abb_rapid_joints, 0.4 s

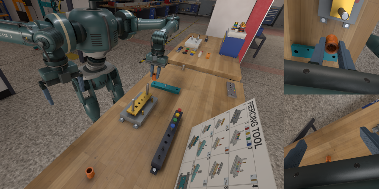R joints -20 108 25 125 106 -85 40, 340 -344 205, -1 -1 -100, -1 100 -1, 110. L joints 99 32 -97 105 -83 87 -3, 428 102 163, -1 1 -100, -96 -26 0, 25. Torso joints 434. Base. Camera 829 -471 549, -51 61 -61, 73 68 6
T_ROB_R: MoveAbsJ [-19.7,107.7,24.8,124.5,106.0,-84.6,40.0], vmax, fine, tool0;
T_ROB_R: g_MoveTo 110.0;
T_ROB_L: MoveAbsJ [99.0,32.5,-97.0,105.4,-83.0,86.6,-2.5], vmax, fine, tool0;
T_ROB_L: g_MoveTo 25.3;
Set_torso [434.2];
Set_base [0.0,0.0,0.0];

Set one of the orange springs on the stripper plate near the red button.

T_ROB_R: MoveAbsJ [-19.6,107.7,24.9,124.5,106.1,-84.7,40.0], vmax, fine, tool0;
T_ROB_L: MoveAbsJ [99.0,23.4,-96.0,100.3,-82.1,86.6,1.5], vmax, fine, tool0;
T_ROB_L: g_MoveTo 15.9;
Set_base [0.1,-0.1,0.0];
